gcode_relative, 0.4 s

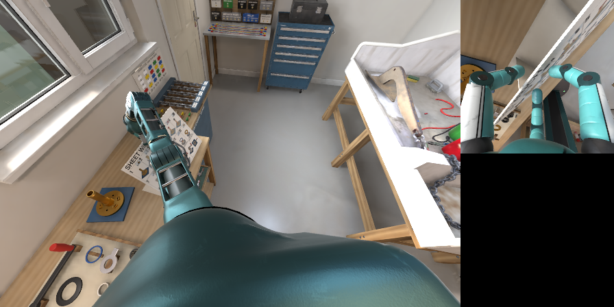R 673 187 255, 1 0 -100, -50 -86 -1, 42, tips 0 -31 152, 25 15 152, -25 14 152. Base. Camera 97 -24 832, 53 -19 -83, -33 -94 0

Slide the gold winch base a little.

G91 G1 X0.0 Y0.0 Z3.9 A0.0 B0.0 C0.0 S45.7
